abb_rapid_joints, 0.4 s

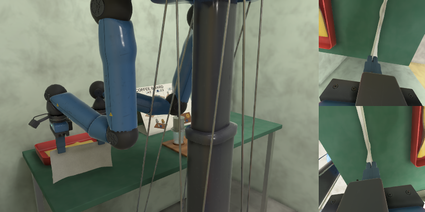R joints -54 10 100 -5 -108 -25, 345 113 139, 9 -2 -100, 97 -23 9, 2. L joints 11 -8 122 2 -108 -114, 384 269 142, 9 -1 -100, -97 22 -9, 2. Torso joints 773. Base. Camera -522 665 552, 67 -70 -26, -73 -69 -1
T_ROB_R: MoveAbsJ [-53.6,10.4,99.7,-4.9,-107.6,-25.0], vmax, fine, tool0;
T_ROB_R: g_MoveTo 1.9;
T_ROB_L: MoveAbsJ [11.2,-8.4,121.8,1.9,-108.4,-113.5], vmax, fine, tool0;
T_ROB_L: g_MoveTo 2.0;
Set_torso [772.6];
Set_base [0.0,0.0,0.0];

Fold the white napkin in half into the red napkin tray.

T_ROB_R: MoveAbsJ [-50.1,12.6,101.9,-12.6,-107.6,-32.3], vmax, fine, tool0;
T_ROB_R: g_MoveTo 0.0;
T_ROB_L: MoveAbsJ [8.8,-4.1,122.6,5.0,-105.6,-108.7], vmax, fine, tool0;
T_ROB_L: g_MoveTo 0.2;
Set_base [0.0,-0.1,0.0];
